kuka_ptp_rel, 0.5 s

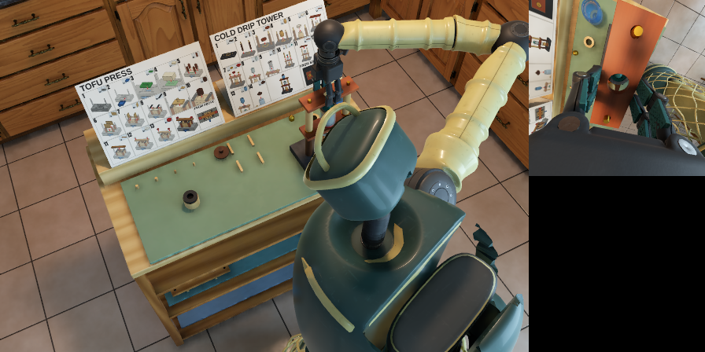R joints 137 82 47 126 96 90 -32, 540 -444 320, 0 -1 -100, -96 28 0, 57. Torso joints 732. Base. Camera -193 465 1627, 42 -36 -83, -71 -70 -6

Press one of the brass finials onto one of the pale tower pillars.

PTP_REL {A1 0.39, A2 0.03, A3 0.20, A4 0.13, A5 0.17, A6 0.41, A7 0.11}
GRIP(67.6)
